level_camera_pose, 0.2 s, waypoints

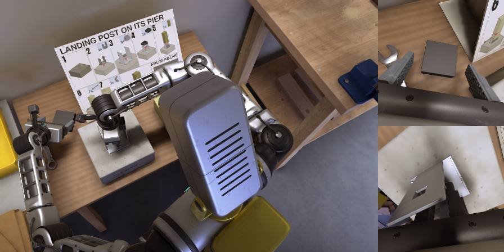R -172 1051 453, 0 100 0, -19 0 98, 20. L -380 1085 520, 9 71 70, 99 0 -13, 89. Base. Camera 1914, 7 90 43, 100 -7 0
R457763363500600500481500598020 L405771380509571570599500487089 B500500500

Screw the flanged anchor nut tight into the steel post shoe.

R457763363500600500475500597035
